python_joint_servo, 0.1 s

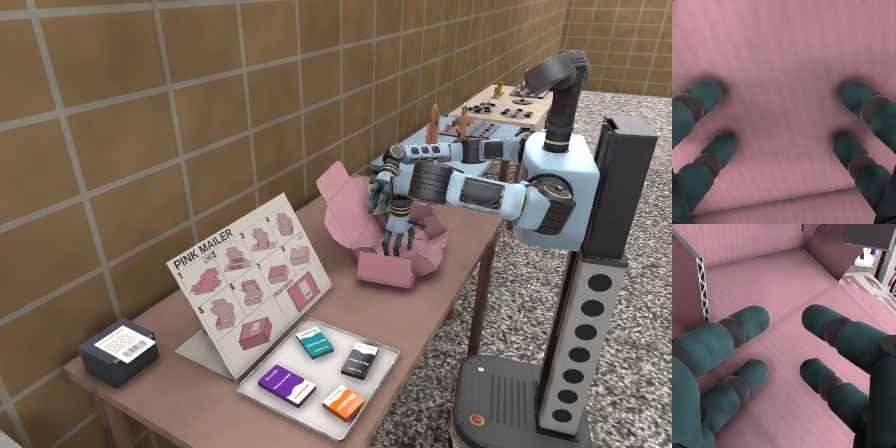R joints 64 44 -65 84 119 -60 -68, 546 -71 112, 6 83 -55, -6 55 83, 17, tips 19 -16 130, 19 18 131, -19 18 131, -19 -18 131. L joints 104 14 -119 93 -77 65 146, 450 23 17, 0 0 -100, 28 96 0, 66, tips 18 40 131, 19 -43 131, -19 -38 131, -19 40 131. Torso joints 601. Base. Camera 220 1323 789, 28 -84 -46, -95 -31 -2
right.servo_j([1.111, 0.768, -1.139, 1.469, 2.069, -1.049, -1.191])
right.gripper.move(0.017)
right.move_thumb(0.019, -0.016, 0.130)
right.move_index(0.019, 0.018, 0.131)
right.move_middle(-0.019, 0.018, 0.131)
right.move_ring(-0.019, -0.018, 0.131)
left.servo_j([1.814, 0.247, -2.074, 1.618, -1.336, 1.130, 2.542])
left.gripper.move(0.066)
left.move_thumb(0.018, 0.040, 0.131)
left.move_index(0.019, -0.043, 0.131)
left.move_middle(-0.019, -0.038, 0.131)
left.move_ring(-0.019, 0.040, 0.131)
torso.move(0.601)
base.move(0.000, 0.000, 0.000)

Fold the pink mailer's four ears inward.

right.servo_j([1.080, 0.860, -1.154, 1.628, 2.072, -1.016, -1.031])
right.gripper.move(0.020)
right.move_thumb(0.020, -0.018, 0.131)
right.move_ring(-0.019, -0.018, 0.132)
left.servo_j([1.801, 0.240, -2.085, 1.610, -1.345, 1.122, 2.545])
left.gripper.move(0.062)
left.move_thumb(0.018, 0.037, 0.131)
left.move_index(0.019, -0.041, 0.131)
left.move_middle(-0.019, -0.034, 0.131)
left.move_ring(-0.019, 0.039, 0.131)
